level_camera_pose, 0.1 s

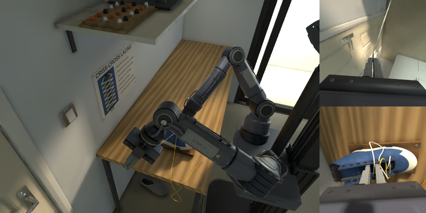R 112 908 867, -33 93 13, 87 36 -33, 13. L -100 586 393, -55 82 -17, 80 45 -40, 2. Base. Camera 1047, 0 65 76, 100 0 0
R528727467467593513587536467013 L475646348445582483580545460002 B500500500

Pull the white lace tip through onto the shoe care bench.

L471640338434571475573553456003
